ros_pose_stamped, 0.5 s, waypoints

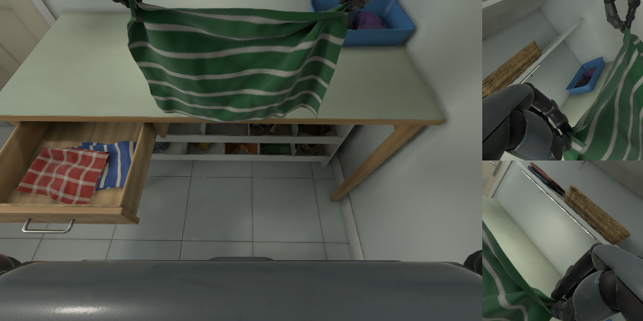R 515 -177 1136, 29 12 -95, 88 37 31, 0, tips 15 38 123, 24 53 125, 6 53 126, -13 47 121. L 515 185 1136, 21 -20 -96, -70 65 -30, 0, tips 17 -46 121, 25 -60 123, 6 -46 124, -13 -49 121. Base. Head 0 60. Camera 117 0 1309, 50 0 -87, 0 -100 0
right_pose: {position: {x: 0.5152, y: -0.1771, z: 1.1358}, orientation: {x: 0.545, y: 0.824, z: 0.129, w: 0.088}}
right_gripper: {position: 0.0000}
right_thumb: {thumb_x: 0.0152, thumb_y: 0.0377, thumb_z: 0.1234}
right_index: {index_x: 0.0240, index_y: 0.0535, index_z: 0.1251}
right_middle: {middle_x: 0.0056, middle_y: 0.0530, middle_z: 0.1262}
right_ring: {ring_x: -0.0126, ring_y: 0.0475, ring_z: 0.1206}
left_pose: {position: {x: 0.5154, y: 0.1846, z: 1.1358}, orientation: {x: -0.398, y: 0.905, z: -0.138, w: 0.058}}
left_gripper: {position: 0.0000}
left_thumb: {thumb_x: 0.0173, thumb_y: -0.0460, thumb_z: 0.1208}
left_index: {index_x: 0.0247, index_y: -0.0597, index_z: 0.1235}
left_middle: {middle_x: 0.0056, middle_y: -0.0457, middle_z: 0.1241}
left_ring: {ring_x: -0.0128, ring_y: -0.0493, ring_z: 0.1213}
base: {forward: 0.0000, left: 0.0000, turn_left: 0.000}
head: {pan: 0.002, tilt: 1.051}

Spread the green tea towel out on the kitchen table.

right_pose: {position: {x: 0.4972, y: -0.1806, z: 1.1292}, orientation: {x: 0.548, y: 0.826, z: 0.111, w: 0.073}}
right_thumb: {thumb_x: 0.0187, thumb_y: 0.0517, thumb_z: 0.1186}
right_index: {index_x: 0.0231, index_y: 0.0459, index_z: 0.1218}
right_middle: {middle_x: 0.0056, middle_y: 0.0443, middle_z: 0.1222}
right_ring: {ring_x: -0.0122, ring_y: 0.0481, ring_z: 0.1205}
left_pose: {position: {x: 0.4969, y: 0.1859, z: 1.1291}, orientation: {x: -0.401, y: 0.907, z: -0.117, w: 0.049}}
left_thumb: {thumb_x: 0.0206, thumb_y: -0.0652, thumb_z: 0.1111}
left_index: {index_x: 0.0237, index_y: -0.0484, index_z: 0.1193}
left_middle: {middle_x: 0.0056, middle_y: -0.0384, middle_z: 0.1198}
left_ring: {ring_x: -0.0129, ring_y: -0.0502, ring_z: 0.1213}
base: {forward: -0.0001, left: 0.0000, turn_left: 0.001}
